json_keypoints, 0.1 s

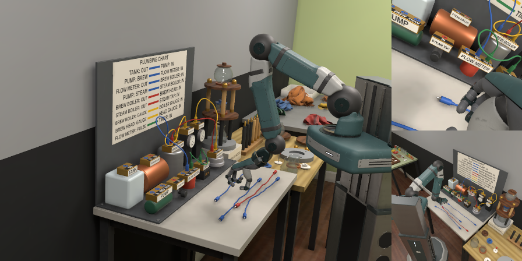R 339 -206 69, 16 11 -98, 57 -82 0, 14, tips 17 26 107, 17 67 107, 7 44 74. Base. Camera 965 1376 777, -26 -93 -27, -97 25 6
{"arm": {"points": [319.7, -219.4, 186.5, 329.2, -192.5, 68.7, 348.7, -220.3, 68.8], "thumb": [17.1, 26.3, 106.6], "index": [17.2, 67.2, 107.5], "middle": [6.6, 43.5, 73.9]}, "base": [0.0, 0.0, 0.000]}

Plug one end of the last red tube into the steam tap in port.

{"arm": {"points": [306.9, -215.7, 156.7, 314.4, -189.2, 38.7, 334.1, -216.8, 38.6], "thumb": [17.1, 26.5, 106.6], "index": [17.2, 67.0, 107.4], "middle": [6.6, 43.6, 74.0]}}
